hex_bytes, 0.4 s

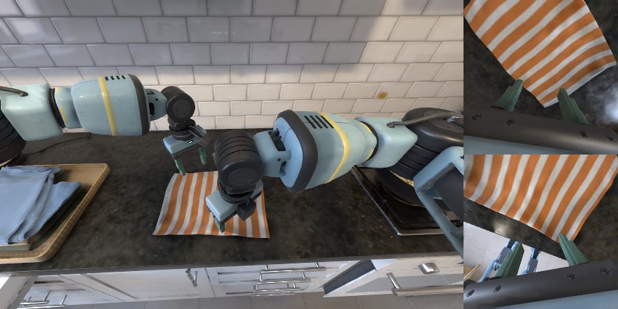R 5 392 207, -2 100 7, 78 -2 63, 66. L -124 391 382, 5 100 -3, -78 2 -62, 66. Base. Head 0 42. Camera 1410, 0 67 74, 100 0 0

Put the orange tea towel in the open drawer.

8F973C89F7E77D3B1065A7FF6A88997C381AB1165C800800800800800
